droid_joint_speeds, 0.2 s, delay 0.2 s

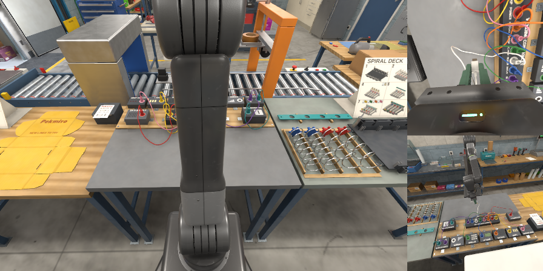R joints -4 21 90 11 69 -91, 487 2 1000, 0 17 -98, 100 1 0, 17. Torso joints 407. Base. Head 0 45. Camera -88 0 1452, 71 0 -71, 0 -100 0

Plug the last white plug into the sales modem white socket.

[0.21, 0.07, 0.00, -0.78, -0.06, 0.05, 1.00, 0.000, 0.000, 0.000, 0.00, 0.00, 0.00]
